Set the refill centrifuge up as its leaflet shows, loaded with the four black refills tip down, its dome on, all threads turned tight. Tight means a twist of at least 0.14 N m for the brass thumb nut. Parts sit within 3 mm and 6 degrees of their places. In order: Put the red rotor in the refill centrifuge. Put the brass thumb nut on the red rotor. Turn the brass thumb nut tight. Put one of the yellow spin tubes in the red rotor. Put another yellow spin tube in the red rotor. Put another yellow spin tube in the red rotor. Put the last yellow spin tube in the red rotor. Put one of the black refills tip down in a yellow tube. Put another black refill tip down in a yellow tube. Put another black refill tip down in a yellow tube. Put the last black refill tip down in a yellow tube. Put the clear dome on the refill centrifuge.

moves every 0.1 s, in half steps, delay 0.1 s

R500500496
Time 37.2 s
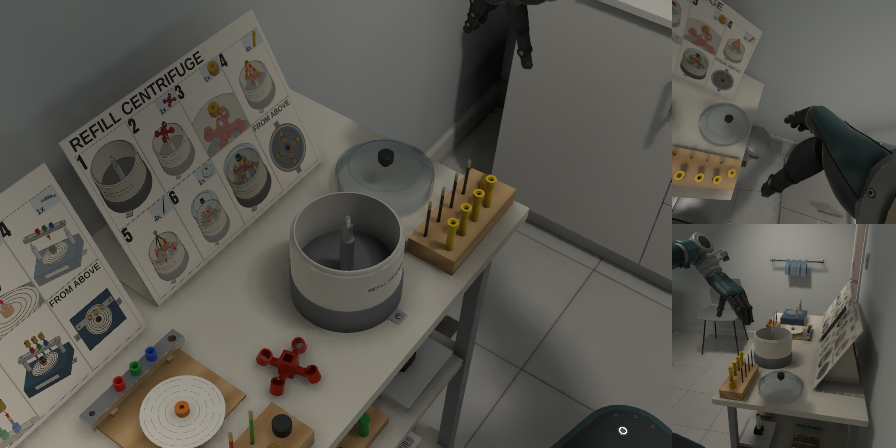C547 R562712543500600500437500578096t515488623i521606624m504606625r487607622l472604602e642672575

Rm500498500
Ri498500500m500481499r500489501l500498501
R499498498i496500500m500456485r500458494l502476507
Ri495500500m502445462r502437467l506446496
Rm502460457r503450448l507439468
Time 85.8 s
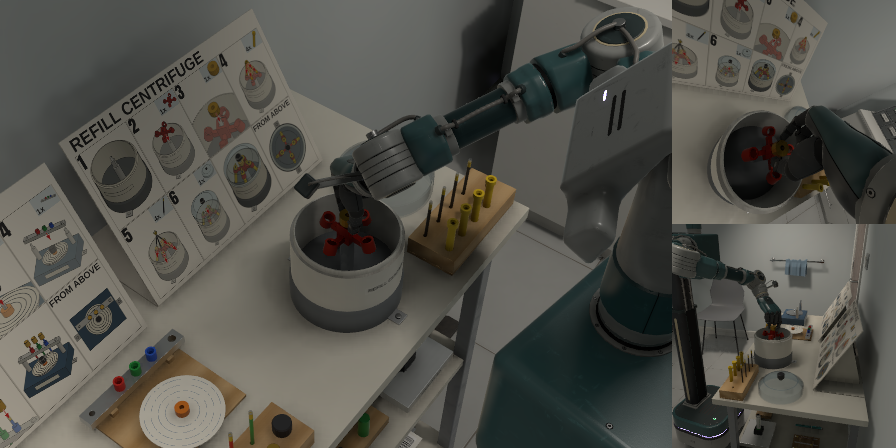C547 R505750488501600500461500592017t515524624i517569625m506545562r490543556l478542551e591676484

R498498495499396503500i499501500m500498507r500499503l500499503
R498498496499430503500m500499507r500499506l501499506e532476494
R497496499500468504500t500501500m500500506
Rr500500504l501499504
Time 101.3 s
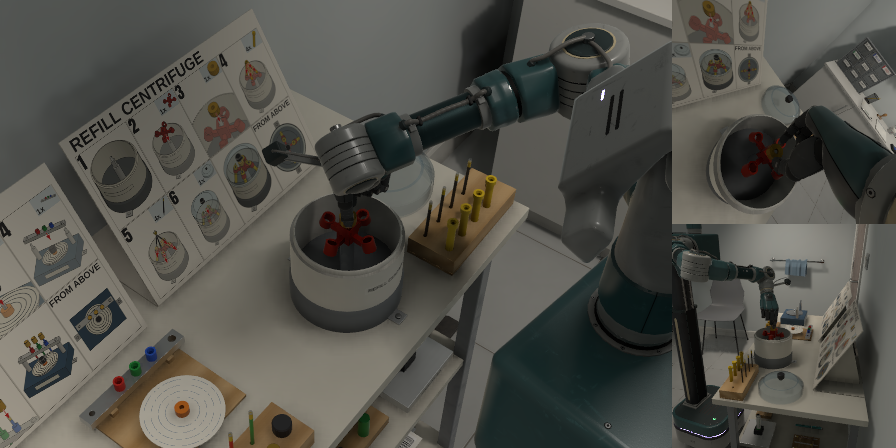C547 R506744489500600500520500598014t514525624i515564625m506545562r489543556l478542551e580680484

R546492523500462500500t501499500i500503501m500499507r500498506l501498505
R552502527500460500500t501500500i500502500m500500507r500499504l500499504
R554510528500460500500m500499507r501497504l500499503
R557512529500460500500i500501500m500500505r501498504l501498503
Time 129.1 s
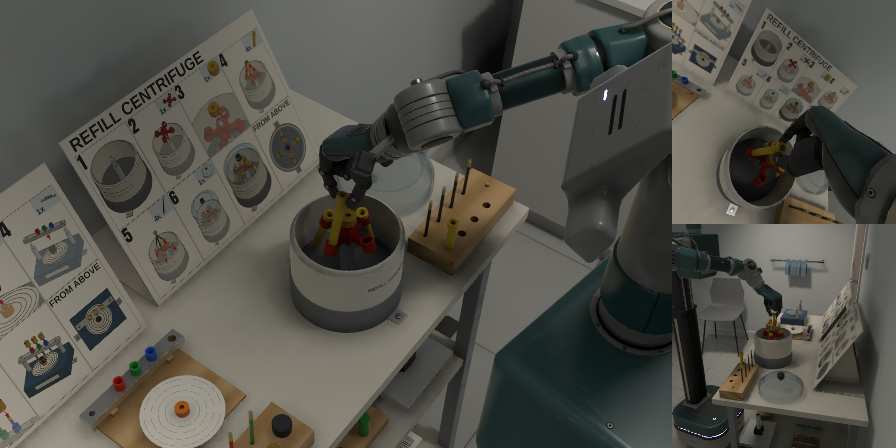C547 R503735485494600497423497564005t515532624i516561625m507545566r490541558l479541553e605670483

R500522500
R498540495
R492552486e482518504
R488562479
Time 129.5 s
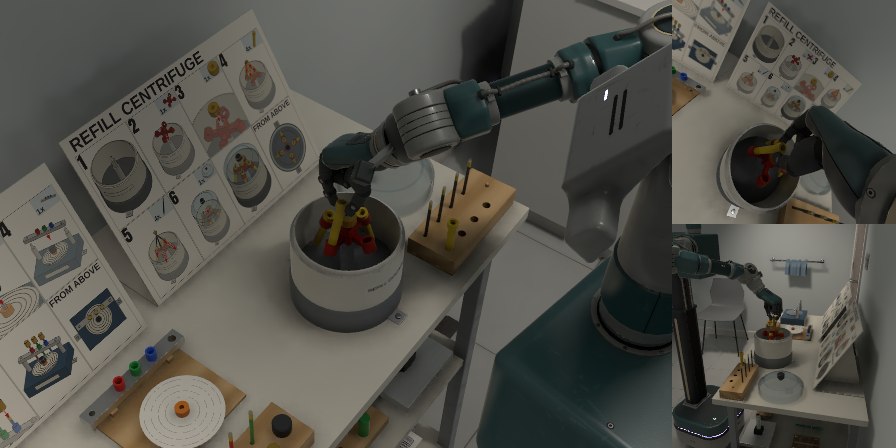C547 R502741485494600497423497564005t515532624i516561625m507545566r490541558l479541553e604672483

R486562478t501506499i501496499r500501500
R489550481t500502500i500499500
R493534485t500499500i500501500r500499500
R499516492t500498500r500499500
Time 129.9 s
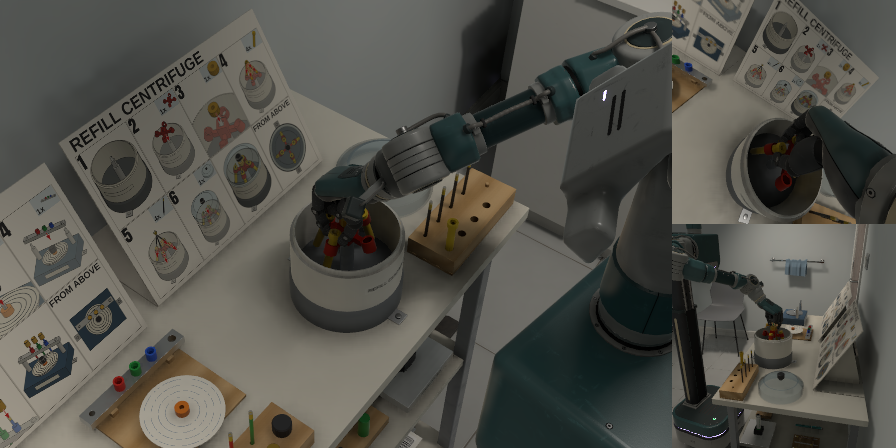C547 R500752481494600497423497564006t515532625i516562625m507545566r490542559l479541553e599677484

R500506496t500498500i500501500
Rt500497500i500502500
Rt500495500i499505500m500500501r500500501l500500501
Ri499506500m500498504r500500503l500500502
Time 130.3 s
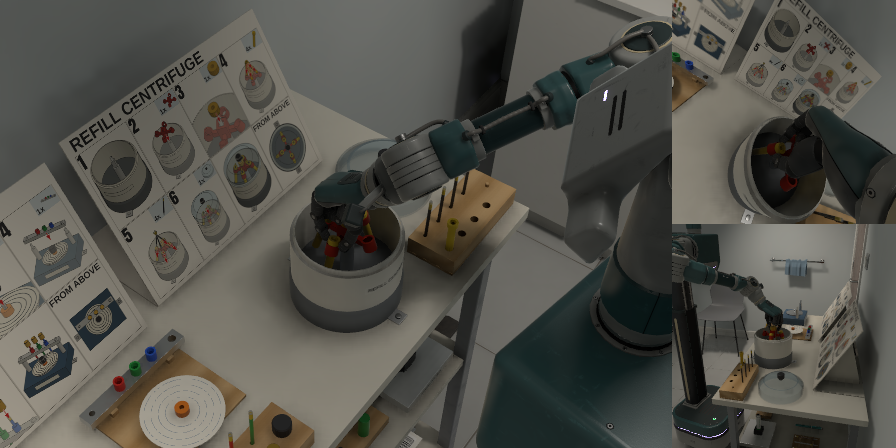C547 R500754481494600497423497564010t515529624i516564625m507545566r490541559l479541553e598679484

Ri499504500m500499505r500500504l500500503
Ri500501500m499500505r500500504l500500503
R503480503r499500503
R515448513m500500502l500500502
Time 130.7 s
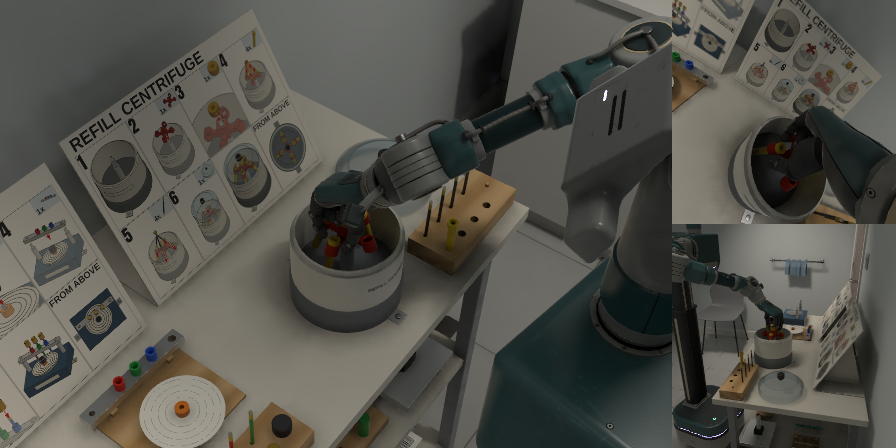C547 R500754481494600497423497564015t515526624i515569625m506543571r490541563l478541557e598679484

R528428523500498500500m500500502r500500502e544460495
R539432524502494499500m500500502
R543452522504486500500l500499501
R538474516508476499500
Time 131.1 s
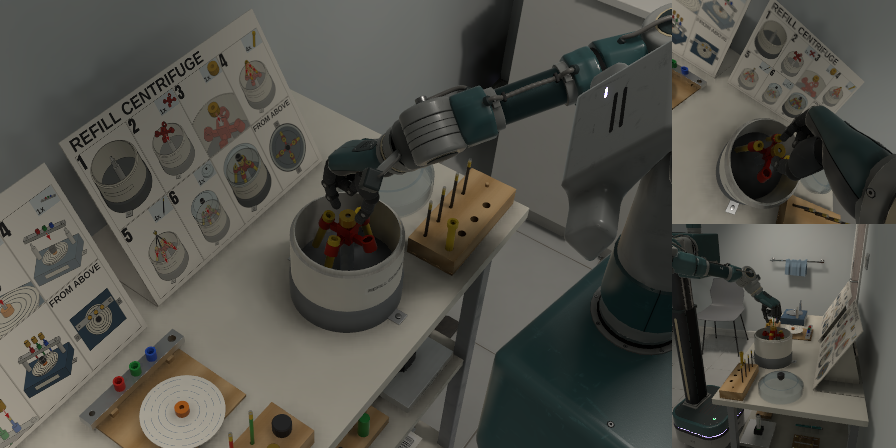C547 R506741486494600498422497562015t515526624i515569625m506543574r490541565l478541558e606672483

R534490511513468499500
R531498510513464499500l501499501
R535504510513462499500
R540506510513462499500
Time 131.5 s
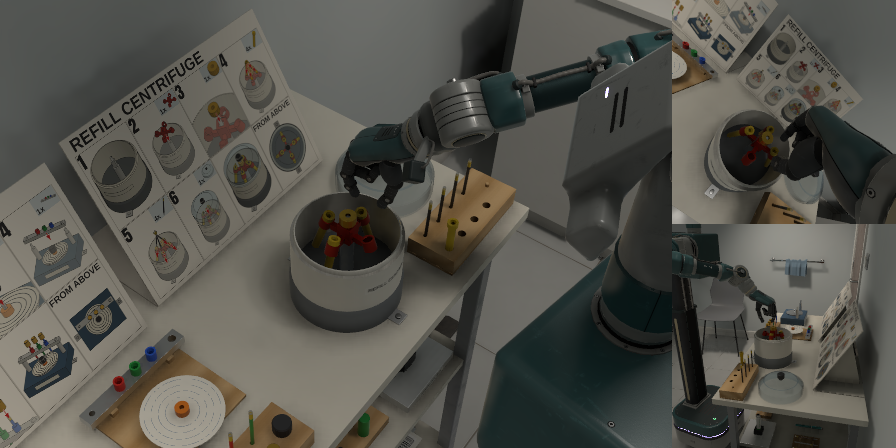C547 R513740489495600505410493543015t515526624i515569625m506543574r490541566l478539559e616671480

R544512509512464497500
R544514509512464497500
R544518509513464499500
R544516511513462499500
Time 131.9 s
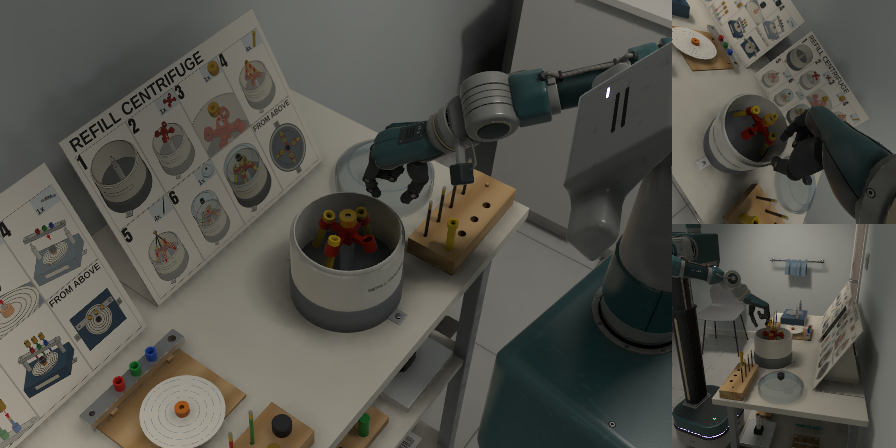C547 R522742492494599512402492517015t515526624i515569625m506543574r490541566l479539560e625671477

R544516511514462498500
R543516511514462498500
R544518509513464499500
R544516511513464499500
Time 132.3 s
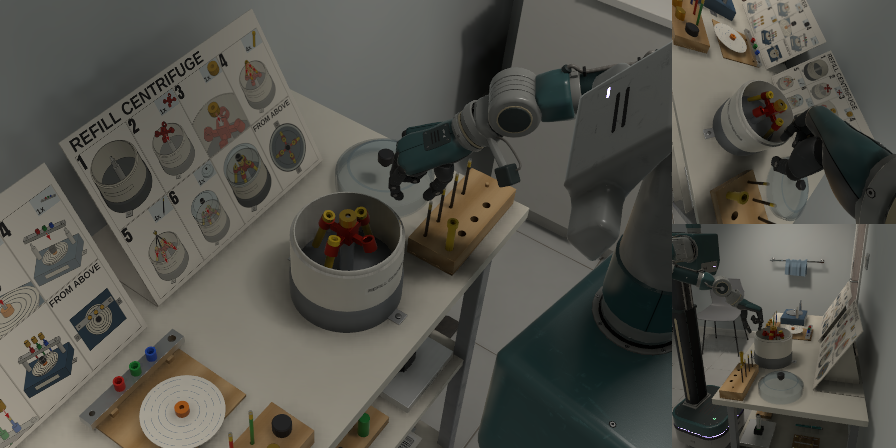C547 R531746495491598519401493491015t515526624i515569625m506543574r490541566l479539560e632672473

R544516509514462498500
R545518508514462498500
R544518509513462499500
R544518511512462497500
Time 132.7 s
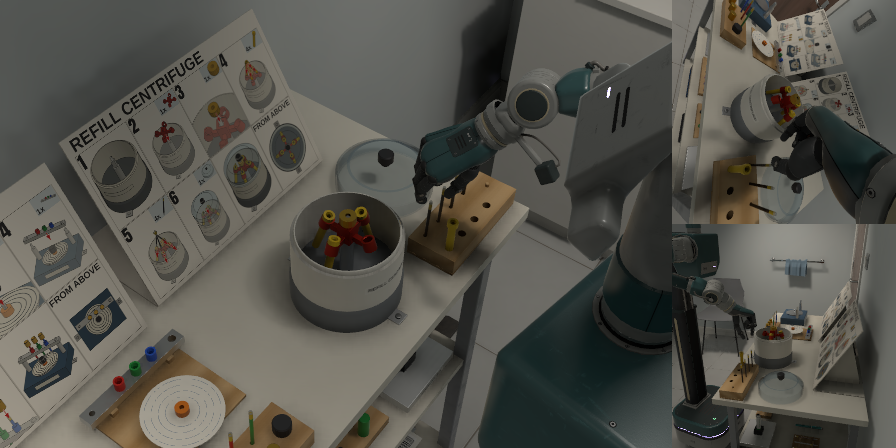C547 R540749498486596525406496465015t515526624i515569625m506543574r490541566l479539560e638674470

R536524508512468497500
R527534505508476499500
R516534501506486499500
R508522499
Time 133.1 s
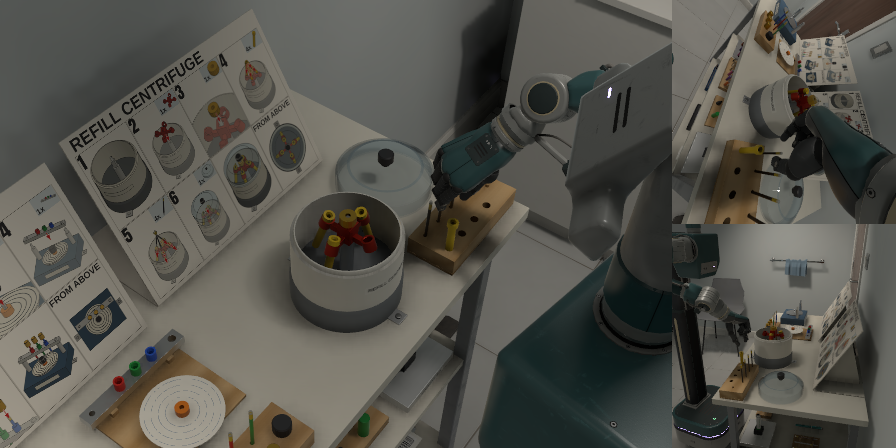C547 R546755501482594528415499447015t515526624i515569625m506543574r490541566l479539560e640675469

R503508497502498499500
hold
hold
hold
R498514496e493498508
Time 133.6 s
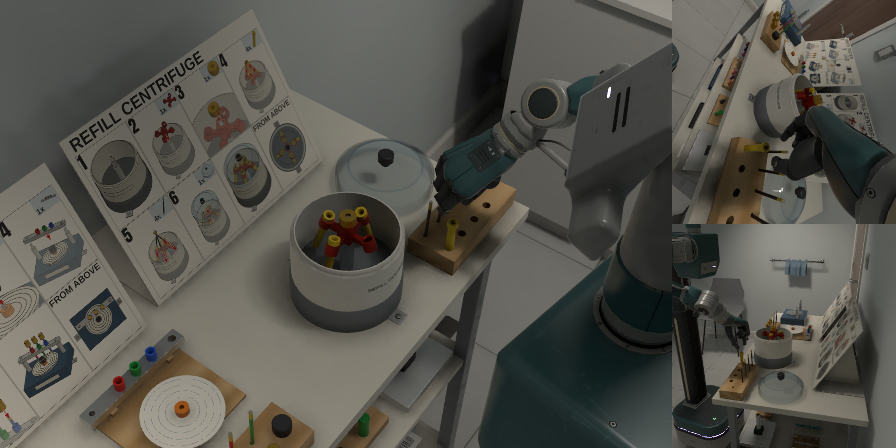C547 R547757501482594529416500446015t515526624i515569625m506543574r490541566l479539560e639676469

R497528493e487500510
R498534495
R500530496t500503500i500497500
R500528496t500505500i500495500
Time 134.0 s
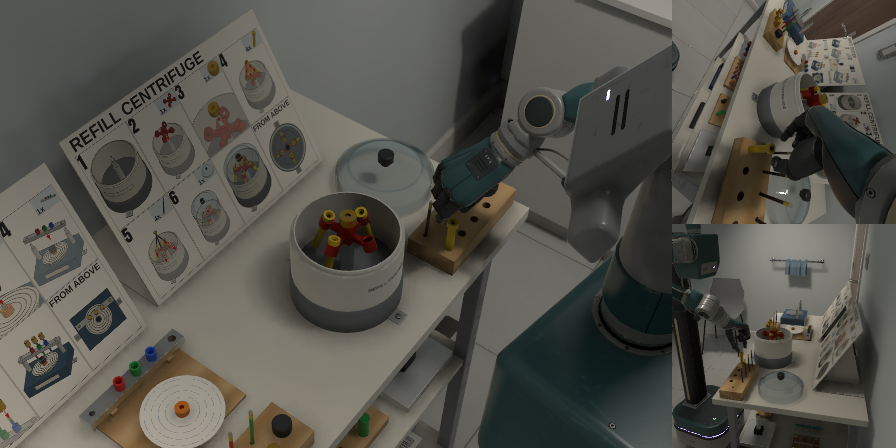C547 R546762500482594529416500446015t515526624i515569625m506543574r490541566l479539560e637676470

R500526496t500505500i500495500
Rt500505500i500494500
R499504498t500504500i500494500
Rt500504500i501494500
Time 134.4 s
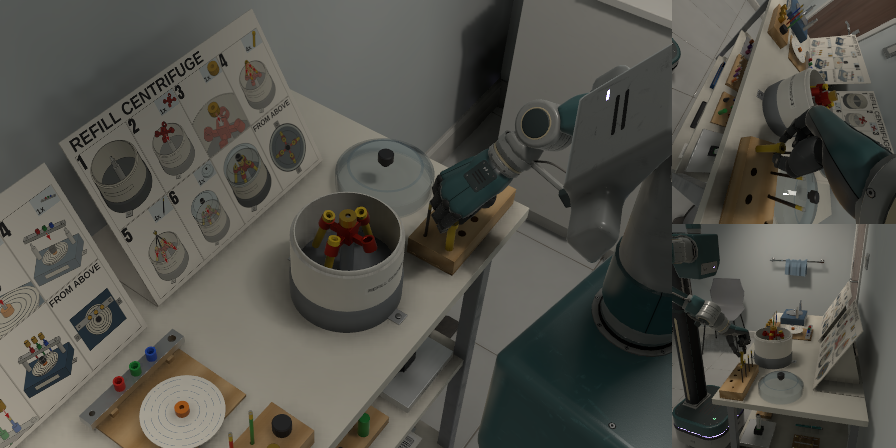C547 R547767500482594529416500446007t515531624i515563626m506543574r490541566l479539560e636678472

Rt500502499i500497499
Rt501507498i501493498m500500498r500500498l500501498
Rm500500497r500500497l501500497
Rt501509498i501493498m500500497
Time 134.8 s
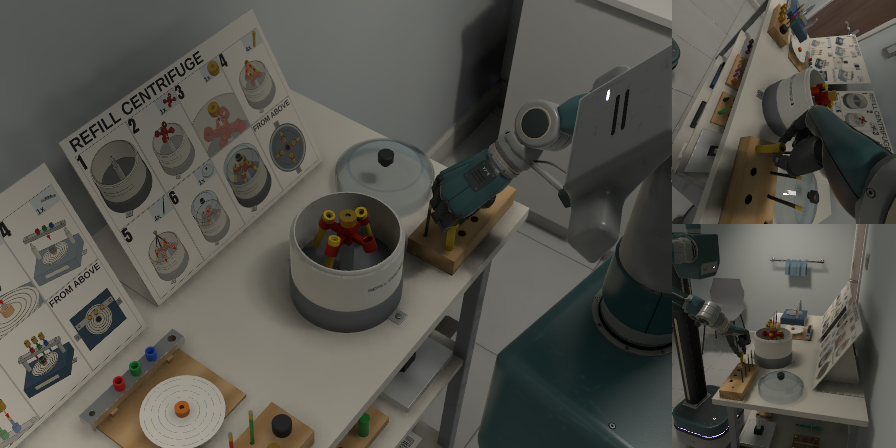C547 R546767501482594529416500446005t515532625i515560626m506544574r490541565l479539559e636678472

R500492496m500500497r500500497l500500498
R500480496m500500497r500500497l500500498
R501460497t500506498i501494498m500500497l500500498
R499438498t500504499i501495499m500500497r500501498l500501498
